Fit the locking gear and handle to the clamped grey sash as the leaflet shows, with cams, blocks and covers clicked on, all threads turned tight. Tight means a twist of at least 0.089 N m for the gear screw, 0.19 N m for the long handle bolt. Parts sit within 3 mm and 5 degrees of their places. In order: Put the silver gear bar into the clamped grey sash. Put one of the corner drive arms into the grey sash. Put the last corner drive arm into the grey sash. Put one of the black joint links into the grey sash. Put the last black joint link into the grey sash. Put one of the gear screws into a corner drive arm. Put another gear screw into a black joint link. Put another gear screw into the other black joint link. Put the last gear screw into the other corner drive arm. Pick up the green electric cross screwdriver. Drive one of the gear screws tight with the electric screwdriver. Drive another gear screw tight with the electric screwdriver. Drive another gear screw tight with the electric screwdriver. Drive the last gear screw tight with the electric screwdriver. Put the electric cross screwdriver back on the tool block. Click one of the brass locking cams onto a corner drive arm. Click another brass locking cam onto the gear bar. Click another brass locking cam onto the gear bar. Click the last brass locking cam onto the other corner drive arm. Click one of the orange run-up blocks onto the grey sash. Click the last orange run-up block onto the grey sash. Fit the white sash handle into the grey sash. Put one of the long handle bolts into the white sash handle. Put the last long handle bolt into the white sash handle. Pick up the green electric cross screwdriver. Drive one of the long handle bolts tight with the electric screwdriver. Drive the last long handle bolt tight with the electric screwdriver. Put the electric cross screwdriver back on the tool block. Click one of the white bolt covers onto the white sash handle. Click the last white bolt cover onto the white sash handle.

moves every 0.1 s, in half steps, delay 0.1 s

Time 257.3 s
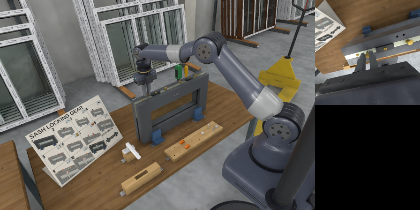C534 R478647485500600500580500560013e545569437

R502506499
hold
hold
R504498500
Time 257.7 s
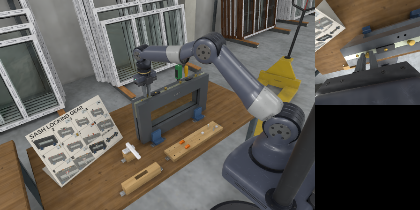C534 R478648486500600500580500560013e545569437

hold
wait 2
R502502499
R502508499
R504514499
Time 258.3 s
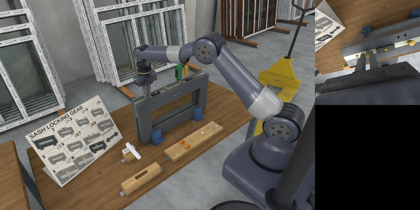C534 R478650486500600500580500560013e545569437

R504516499
R504520499
R504528499
R504532500
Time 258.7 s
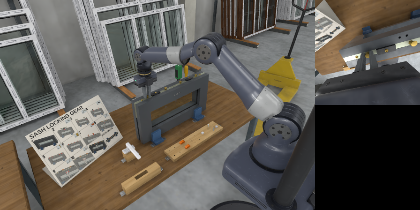C534 R478650485499600501580500560013e545569437

R504536500
hold
hold
hold
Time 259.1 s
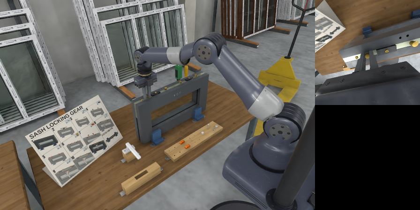C534 R478651486499600501580501560013e545569437

R504518499
R504506499
R504498499
R504494499
R504492500
